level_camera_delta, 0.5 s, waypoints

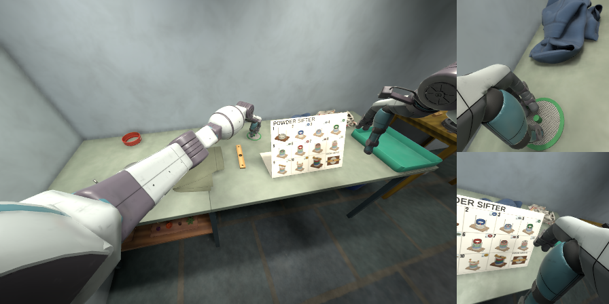R 474 330 414, 0 100 0, 42 0 91, 119, tips 21 -14 152, 30 130 154, 6 130 155. L 175 643 841, 0 100 1, -59 1 -80, 27, tips 22 -34 153, 30 -81 154, 6 -81 155. Base. Head 25 45. Camera 670, 0 70 71, 100 0 0

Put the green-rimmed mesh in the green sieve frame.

R500500500t500500500 L501501499500500500488t500494500i500504500m500507500 B500500500
